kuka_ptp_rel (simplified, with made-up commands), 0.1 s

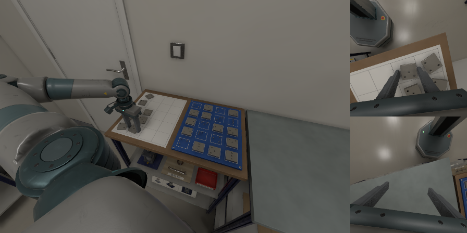R joints -31 135 29 113 123 -68 40, 519 -343 251, 0 0 -100, 0 100 0, 128. L joints 91 105 -108 128 -101 77 -141, 302 559 14, 0 0 -100, -26 96 0, 58. Torso joints 730. Base. Head 44 44. Camera 112 58 578, 52 49 -70, 69 -72 0

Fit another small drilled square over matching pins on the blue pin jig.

L: GRIP(39.8)
